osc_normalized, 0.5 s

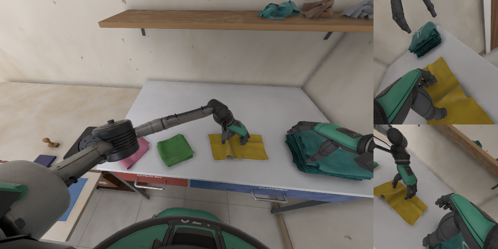R 366 -351 984, 17 9 -98, 95 25 19, 88, tips 15 -5 125, 21 99 125, 4 98 125, -13 99 122, -28 99 105. L 441 -171 856, -1 -1 -100, -7 100 0, 69, tips 15 -5 124, 21 -89 125, 4 -89 125, -13 -90 122, -28 -91 109. Base. Head 6 46. Camera 110 8 1352, 64 7 -76, 10 -99 -1

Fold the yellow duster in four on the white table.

[0.000, 0.000, 0.000, 0.000, 0.000, 0.000, -0.83, 0.000, 0.000, 0.000, 0.000, 0.000, 0.000, 0.000, 0.000, 0.000, 0.000, 0.000, 0.000, 0.000, 0.000, 0.000, 0.020, -0.110, -0.019, 0.000, 0.000, 0.000, -0.76, 0.000, 0.019, 0.000, 0.000, -0.018, 0.001, 0.000, -0.016, 0.001, 0.000, -0.017, -0.004, 0.001, -0.016, -0.008, 0.000, 0.000, 0.000, 0.000, 0.000]
